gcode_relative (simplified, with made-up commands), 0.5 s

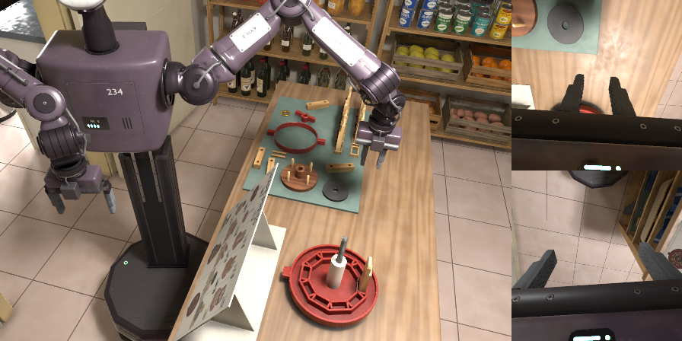R 321 -35 1097, 0 0 -100, 0 100 0, 110. L 126 700 1060, 0 1 -100, 29 96 1, 33. Base. Camera 979 338 1856, -72 3 -70, 3 100 2

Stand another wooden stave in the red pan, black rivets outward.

T2 G91 G1 X-116.2 Y21.4 Z-4.0
